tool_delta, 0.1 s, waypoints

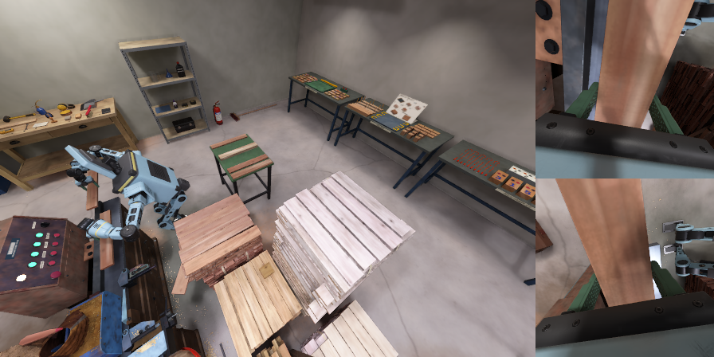R -1624 1313 1046, 0 100 1, 84 0 54, 76. L -1256 1357 593, 0 100 1, 85 0 53, 76. Base. Camera 1490, 1 74 67, 100 -1 0

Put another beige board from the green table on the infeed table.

R499499500500500500490 L479479552500500500490 B500500501
